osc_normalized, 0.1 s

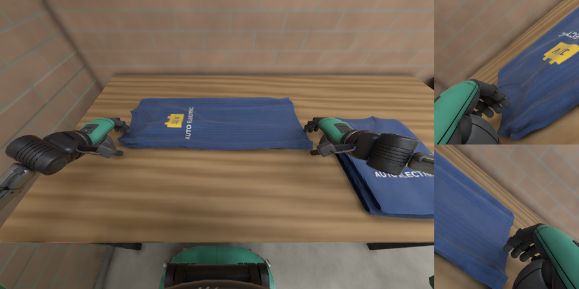R 482 -307 45, 28 1 -96, 96 1 28, 64, tips 15 8 124, 21 87 125, 4 86 125, -13 87 122, -28 88 109. L 479 306 48, 29 -1 -96, -96 1 -29, 63, tips 15 -8 124, 21 -87 125, 4 -86 125, -13 -86 121, -28 -89 109. Base. Head 0 42. Camera 164 0 447, 60 0 -80, 0 -100 0

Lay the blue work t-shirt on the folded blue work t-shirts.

[0.005, 0.001, 0.053, -0.006, 0.039, 0.023, -0.36, 0.000, 0.000, 0.000, 0.000, 0.000, 0.000, 0.000, 0.000, 0.000, 0.000, 0.000, 0.000, -0.001, 0.006, 0.000, 0.003, -0.011, 0.051, 0.011, 0.021, -0.042, -0.35, 0.000, 0.000, 0.000, 0.000, 0.000, 0.000, 0.000, 0.000, 0.000, 0.000, 0.000, 0.000, 0.000, 0.000, 0.000, 0.000, 0.000, 0.000, 0.000, 0.000]
